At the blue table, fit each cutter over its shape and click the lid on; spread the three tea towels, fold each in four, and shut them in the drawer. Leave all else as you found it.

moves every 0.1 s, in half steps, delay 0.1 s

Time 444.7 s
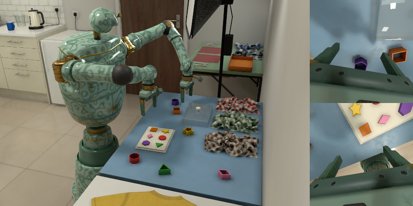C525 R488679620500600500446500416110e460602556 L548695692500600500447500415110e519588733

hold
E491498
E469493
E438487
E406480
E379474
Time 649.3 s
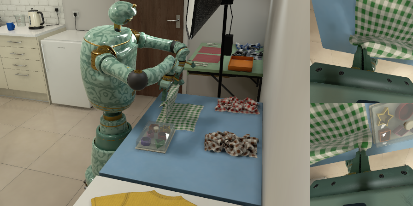C525 R509669630482598506467500406001e476613568 L531670692482598507467500406003e535626760

R531532491 L528532490499500503500e493534483
R530532489501500502500 L530534489502500504500
R528532490502500504500 L530534489502500504500
R528534490502500504500 L530532489501500502500
R531534491501500502500 L530532489501500502500
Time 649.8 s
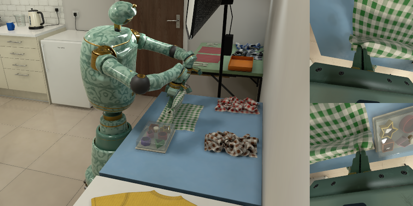C525 R518679627478597507467500405001e479620571 L539680689479597507467500406003e533634755

R531532491501500502500 L531534491501500502500
R531532491501500502500e510528518 L530532489501500502500
R530534489501500502500 L530532489501500502500
R528536490501500502500 L530534489501500502500
R526534491 L528536490e486526469
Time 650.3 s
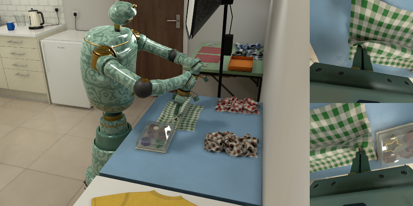C525 R526689624475597508467500406001e482626576 L548689686476597508467500406003e532639748

R525536491500500500500 L525536491
R523530492 L521530493
R517524495 L517524495
R512514497 L509516496
R506508498 L506508498
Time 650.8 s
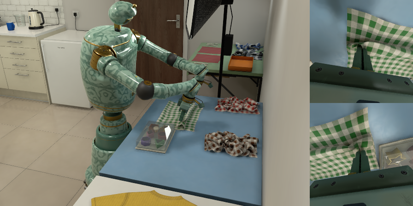C525 R532697622475596509467500406001e484631581 L554698684475597509467500406003e529644740

R502504499 L502502499500500500500
L500500500
hold
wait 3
R498506501 L498506501
R496512502 L496512500
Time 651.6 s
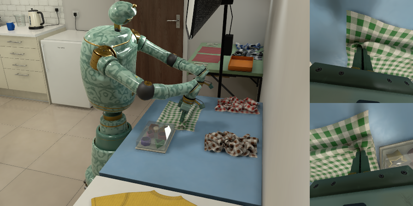C525 R533698622475597508467500406001e485632582 L554699684475597509467500406003e529644739

R494512502 L496512500
R496510502501500497500 L496510502
hold
hold
hold
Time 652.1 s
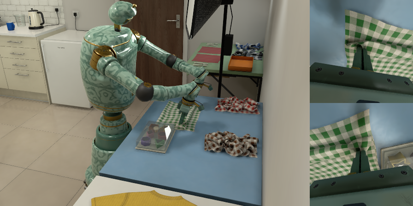C525 R532701622476597509467500406001e484634582 L554702684475597509467500406003e528646739

R497500499500500500510 L499500503500500500510
R496500495500500500519 L501500506500500500517
R496498491 L501500508
R496498491500500500510 L502498510500500500511
R497498493 L502498510
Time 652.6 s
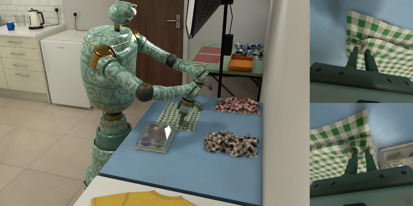C525 R532701621476597509467500406020e483634581 L554702685475597509467500406020e528646740

R497500493 L502498510
hold
R497498499
R498488501 L500490500
R500476500 L500478500
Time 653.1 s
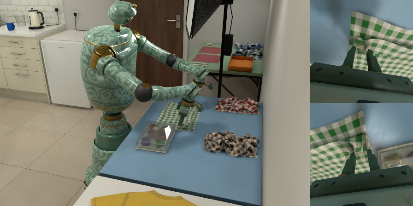C525 R531701620476597509467500406030e482634580 L555702687475597509467500406031e528646742

R499462498 L498462501
R497450499 L498448501
R498444501 L498444501
R498446501 L498446501
R500458500 L500456500
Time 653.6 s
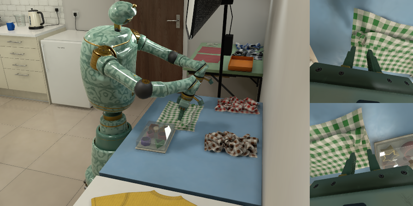C525 R531690620476597509467501406030e483627578 L555691687476597509467500406031e531640744

R500472500 L500470500
R498486501 L498486501500500500500
R498494501
hold
hold
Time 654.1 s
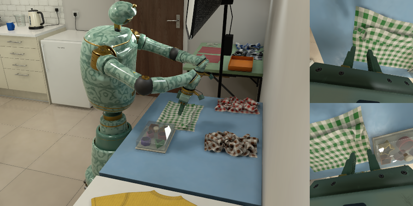C525 R531684620476597509467501406030e483623576 L555684687476597509467500406031e533635745

R498500501500496500500 L496500502500504500500e497510499
R494500501500492500500 L494500502497508499500
R486502502501486497500 L489502505497514499500
R482504503502478495500 L483504507497522497500
R477506503502474495500 L478506510497528497500
